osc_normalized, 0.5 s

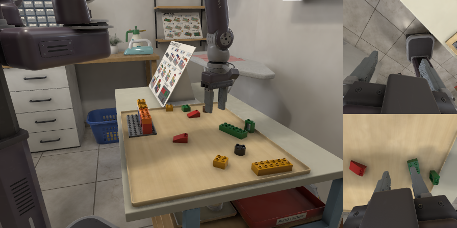R 361 -418 93, 0 1 -100, 89 -46 -1, 46. L 411 261 312, -1 0 -100, -27 -96 0, 94. Base. Camera -341 -677 362, 79 49 -37, 52 -85 -2

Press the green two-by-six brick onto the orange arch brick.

[0.085, -0.340, -0.138, 0.006, 0.010, 0.141, 0.03, 0.000, -0.003, 0.001, 0.000, 0.000, 0.000, -1.00, 0.000, 0.000, 0.000]
